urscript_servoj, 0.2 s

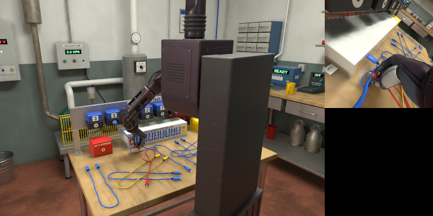R joints 73 9 -130 62 -103 71 -8, 508 -124 866, 17 11 -98, -20 -97 -14, 9, tips 14 28 104, 18 49 105, 3 49 105, -11 44 102, -24 45 92. Torso joints 832. Base. Camera -406 584 1414, 68 -67 -28, -70 -71 0
servoj([1.2795, 0.1504, -2.2767, 1.0816, -1.7942, 1.2389, -0.1336])
rq_move(228)
set_thumb([0.014, 0.028, 0.104])
set_index([0.018, 0.049, 0.105])
set_middle([0.003, 0.049, 0.105])
set_ring([-0.011, 0.044, 0.102])
set_little([-0.024, 0.045, 0.092])
set_torso([0.832])
set_base([0.000, 0.000, 0.0000])

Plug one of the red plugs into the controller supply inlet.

servoj([1.2618, 0.1339, -2.2590, 0.9701, -1.7813, 1.2245, -0.2427])
rq_move(255)
set_thumb([0.014, 0.046, 0.097])
set_index([0.017, 0.038, 0.101])
set_middle([0.003, 0.044, 0.103])
set_ring([-0.010, 0.042, 0.102])
set_little([-0.023, 0.045, 0.092])
set_base([0.000, 0.000, -0.0001])
